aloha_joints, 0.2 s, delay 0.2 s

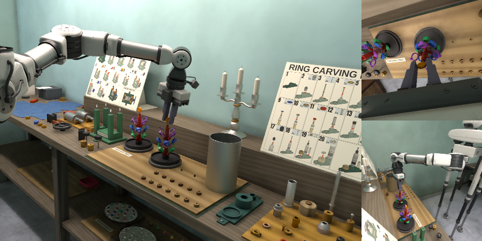R joints -31 109 98 87 77 92 131, 796 -83 177, 2 19 -98, -8 -98 -19, 20. Torso joints 679. Camera -34 -705 461, 80 54 -27, 58 -81 7
[-0.533, 1.909, 1.711, 1.510, 1.351, 1.604, 2.283, 0.18, 0.679]

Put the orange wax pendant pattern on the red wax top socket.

[-0.533, 1.906, 1.713, 1.513, 1.353, 1.601, 2.281, 0.27, 0.679]
